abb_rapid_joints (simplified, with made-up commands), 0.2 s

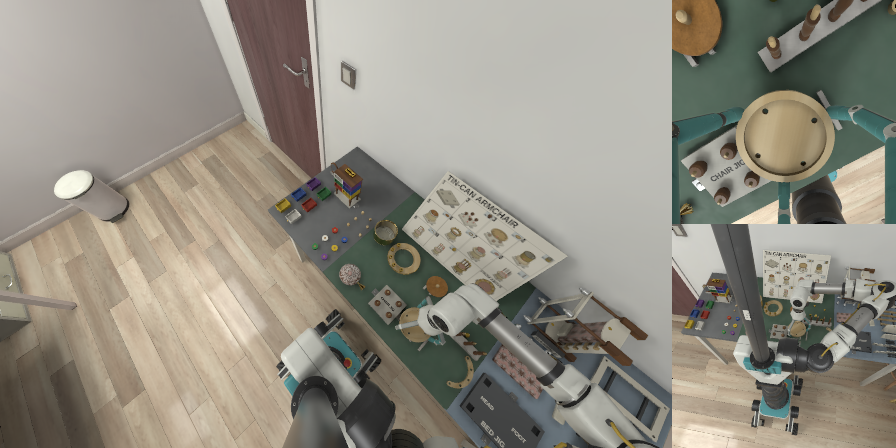R joints 111 43 -109 128 -87 76 55, 361 -101 853, 0 0 -100, -88 -47 0, 108, tips 0 -59 199, 53 31 199, -53 31 200. Torso joints 275. Base. Camera 108 38 1779, 30 33 -89, 74 -68 -1
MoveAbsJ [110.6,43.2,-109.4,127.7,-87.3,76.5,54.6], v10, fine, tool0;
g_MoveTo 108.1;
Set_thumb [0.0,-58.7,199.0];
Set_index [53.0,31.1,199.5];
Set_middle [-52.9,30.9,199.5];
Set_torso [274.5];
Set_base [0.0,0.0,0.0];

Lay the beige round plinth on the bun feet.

MoveAbsJ [110.1,34.5,-106.0,125.3,-84.9,77.1,38.3], v300, fine, tool0;
g_MoveTo 93.3;
Set_thumb [0.0,-44.2,198.2];
Set_index [33.8,20.0,198.4];
Set_middle [-34.0,19.1,198.5];
Set_torso [275.8];
Set_base [0.1,0.0,0.0];
